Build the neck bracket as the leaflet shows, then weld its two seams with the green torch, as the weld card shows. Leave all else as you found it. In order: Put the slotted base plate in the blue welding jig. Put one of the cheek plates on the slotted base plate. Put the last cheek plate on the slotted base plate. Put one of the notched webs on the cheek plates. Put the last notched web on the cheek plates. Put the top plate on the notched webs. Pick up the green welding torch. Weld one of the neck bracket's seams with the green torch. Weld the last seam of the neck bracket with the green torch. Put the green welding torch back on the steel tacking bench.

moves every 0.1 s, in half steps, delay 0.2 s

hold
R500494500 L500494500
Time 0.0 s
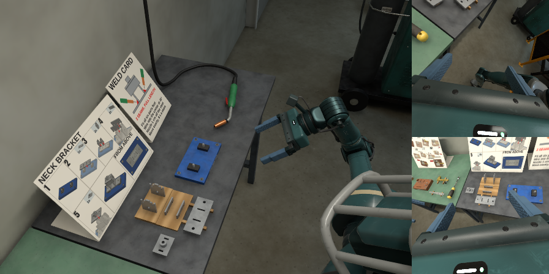C547 R530696430416554496496502600110e614728451 L504746332514562577596474503110e520762240

R500484500e500484500 L500484500e500484500
R500474500e500476497 L500474500e503472500
R500478500e500478497 L500476500e504474498
R500490500
hold
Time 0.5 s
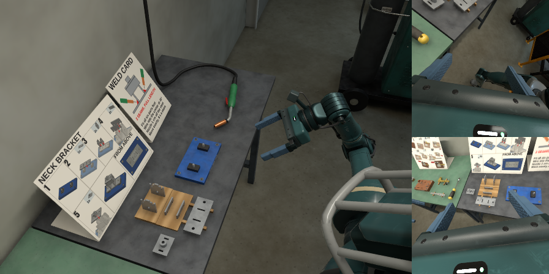C547 R530691430416554496496502600110e614724451 L504741332514562577596474503110e520758240

hold
hold
hold
hold
B500499500
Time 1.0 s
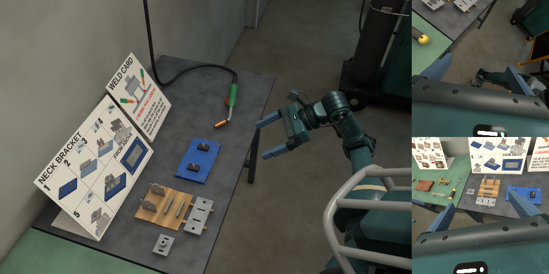C547 R530691430416554496496503600110e614724451 L504741332514562577596474503110e520757240

B500497501
B500494501
B500491502
B500488502
B500486503
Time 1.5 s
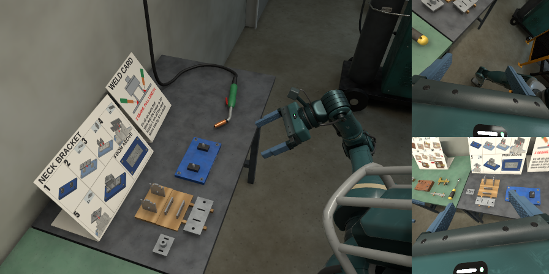C547 R530691432416554495496502600110e614724454 L505741334514562577596474504110e521757242

B500484503
B500483503
B500480504
B500478505
B500476505
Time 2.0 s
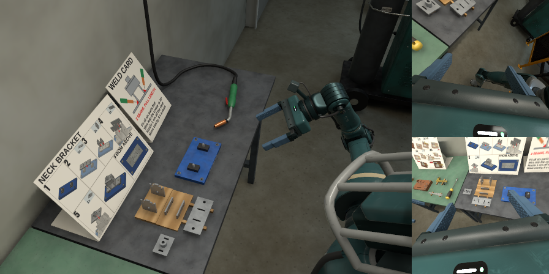C547 R532691439416554494495502600110e616724463 L507741341513562577596474505110e525757250

B500474505
B500472505
B500470506
B500468506
B500467507
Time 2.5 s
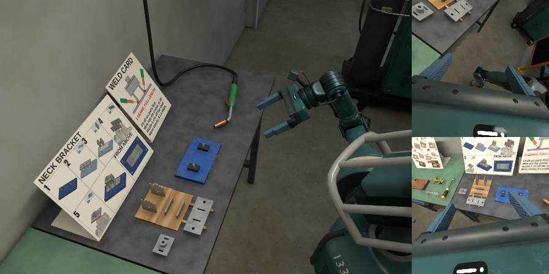C547 R534691451416554493493502600110e617724474 L511741352512562577596474507110e529757260

B500466507
B501465507
B501463507
B500462507
B500462508
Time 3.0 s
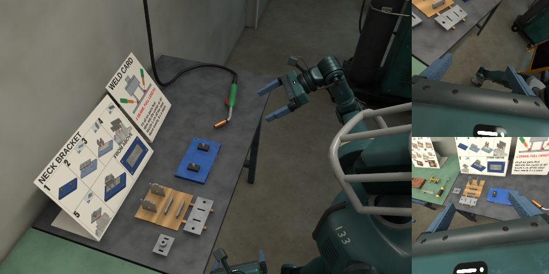C547 R536691469416554490490502599110e618724496 L516741370509562578596474509110e538757280

B500461508
B500461508
B500461508
B500460508
B500460508
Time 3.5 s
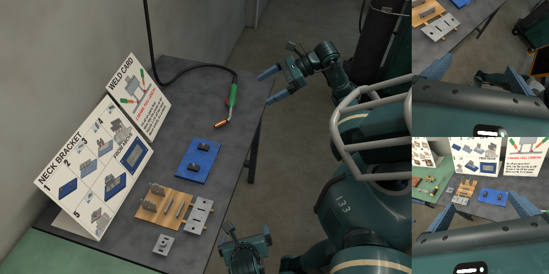C547 R538691486417554488487503599110e619724513 L521741387507562578596474512110e544757295

B500460508
B501461507
B501462507
B500462508
B500463508
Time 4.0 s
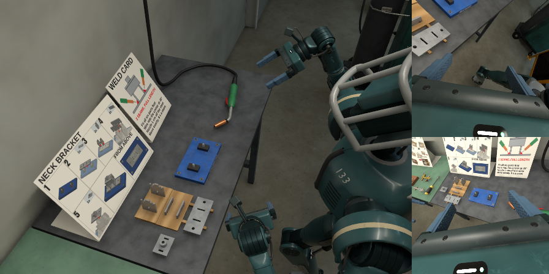C547 R539691507417554485484503599110e620724539 L525741407505562578595474515110e552757318

B500464507
B500465507
B500466507
B500467506
B500469506
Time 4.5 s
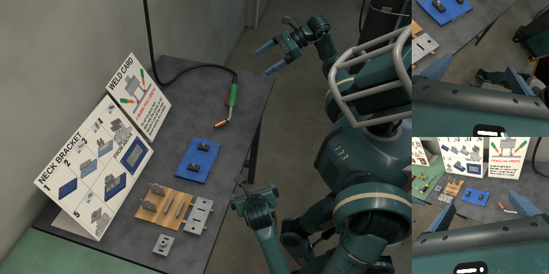C547 R540691525418554483481503598110e620724559 L529741424503562578595474518110e559757336

B500471506
B500473505
B500474505
B500476505
B500478505
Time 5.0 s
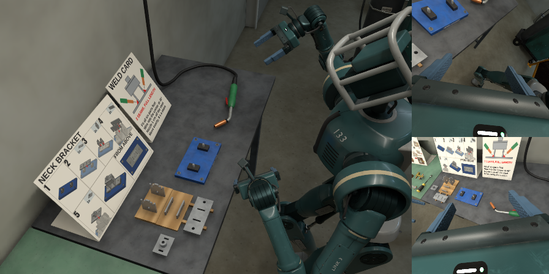C547 R540691539418554481479503598110e620724574 L531741438501562578594474520110e563757350

B500480504
B500483503
B500485503
B500487503
B500489502
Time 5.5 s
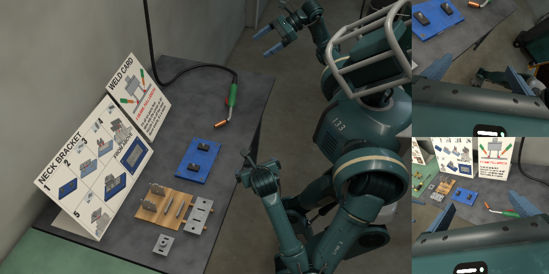C547 R540691548418554480478503597110e619724585 L533741447500562578594474521110e566757360

B500492501
B500495501
B500497501
hold
hold
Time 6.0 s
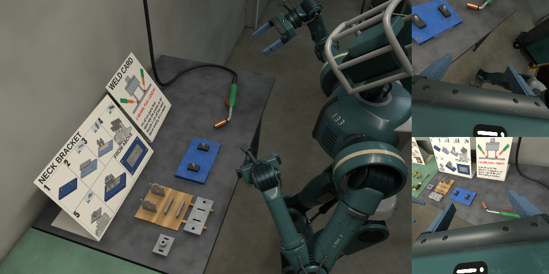C547 R540691551418554480477503597110e619724589 L533741451499562578594474522110e567757364

hold
E501500
E516498
E543494
E570491
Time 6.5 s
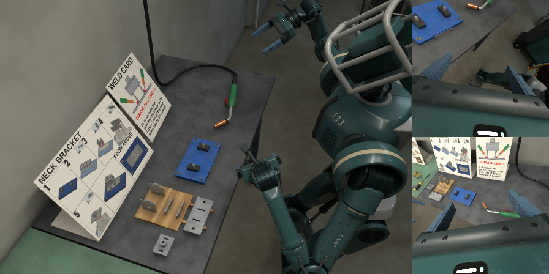C547 R540691551418554480477503597110e619724589 L533741451499562578594474522110e567757364

E581490
E570491
hold
hold
hold
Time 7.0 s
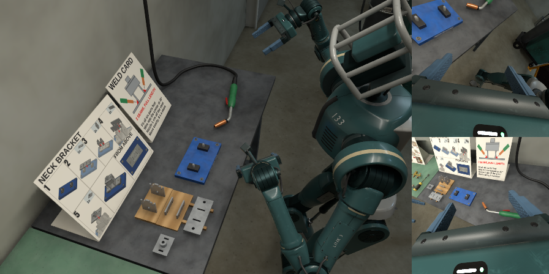C547 R540691551418554480477503597110e619724589 L533741451499562578594474522110e567757364

hold
hold
hold
hold
R497508505502494500460 L488502493497504503462
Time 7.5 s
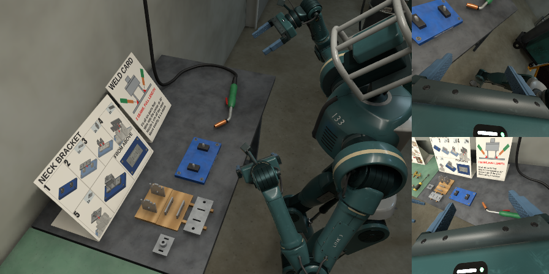C547 R540691551418554480477502597110e619724589 L533741451499562578594474522110e567757364

R492518508503488497460 L473504484493510506500
R487528514505482495460 L454508474489516507500
R486536518507476494460 L442510465488520509500
R484540520507472494462 L435510461486524512500
R483542523509472494500 L430512458483526513500
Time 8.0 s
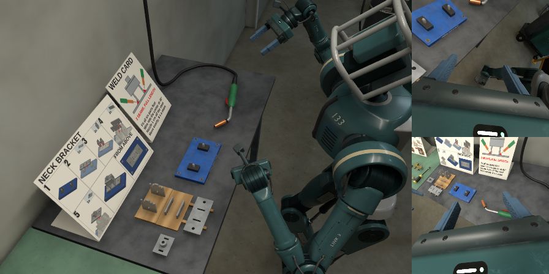C547 R538697554423557471464500593079e619728587 L524743445504568573597480513083e561753362

R483544523509472494500 L425512457483526515500e453454495
R483542523509472494500 L425512455483526515500e456444488
R483542523509470494500 L425514455483526515500e457436486
R483542525509470494500 L425516455483526513500e458434490
R483544525509472494500 L427522456483524513500e465446498
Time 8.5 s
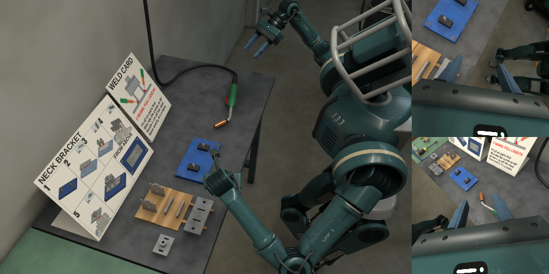C547 R533709560437564456440496580050e619729587 L504746433513580559599492489072e549739360

R483542523509472494500 L432532459485522514500e471464509
R483542523508470492500 L444546466488520511500e481486515
R483544525508470492500 L459556475490514509500
R483544525509470494500 L474560486493508506500
R483544525509470496500e484450512 L486556493497504503500
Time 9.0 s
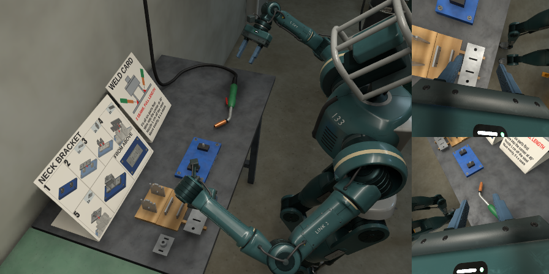C547 R529722567457572446419496559050e617720590 L488757423515588546595499470072e542731363

R484544529509472496500e464478505 L493542498499502502500
R485546531509472494500 L498526499
R484546529511470493500 L500514500
R484544527511470493500
R485540522509474494500e443514487 L500500500
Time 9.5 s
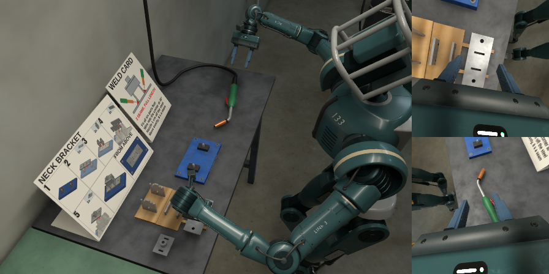C547 R524734575477579443406497533050e606717590 L486767422515589544595500467072e543733364

R487538522507476494500e454502491
R490528517505482497500e468496494
R492518510505488497500e480496495
R497508505
hold
